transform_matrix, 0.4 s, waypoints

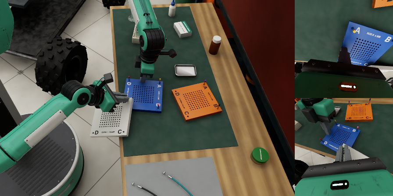R 502 275 932, 28 74 -61, 94 -35 1, 5. L 476 417 890, -10 -9 -99, 63 -77 0, 0. Camera 926 -186 1756, -35 50 -80, 79 62 4
right matrix: 0.205 0.938 0.278 0.502 0.573 -0.346 0.743 0.275 0.793 0.007 -0.609 0.932; gripper: 0.005
left matrix: 0.767 0.633 -0.104 0.476 0.627 -0.774 -0.088 0.417 -0.136 0.002 -0.991 0.890; gripper: 0.000

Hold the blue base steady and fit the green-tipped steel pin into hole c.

right matrix: 0.205 0.944 0.260 0.502 0.566 -0.331 0.755 0.275 0.799 -0.007 -0.602 0.921; gripper: 0.000
left matrix: 0.765 0.634 -0.112 0.476 0.628 -0.774 -0.086 0.417 -0.141 -0.004 -0.990 0.883
